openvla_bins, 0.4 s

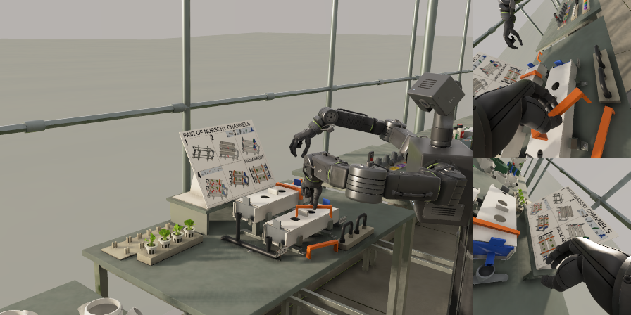R 262 -13 2088, -16 96 21, -97 -12 -19, 20, tips 12 23 105, 20 56 105, 5 56 105, -8 34 55, -18 33 49. L 263 163 1693, -2 97 26, -3 26 -97, 11, tips 13 -27 104, 20 -51 105, 5 -51 105, -9 -35 48, -18 -34 43. Base. Camera 1545, 2 -97 -24

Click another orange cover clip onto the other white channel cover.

128 128 129 128 128 128 61 128 128 128 128 128 128 128 128 128 128 128 128 128 128 128 145 104 191 126 212 149 0 128 128 128 128 128 128 128 128 128 128 128 128 128 128 128 128 128 128
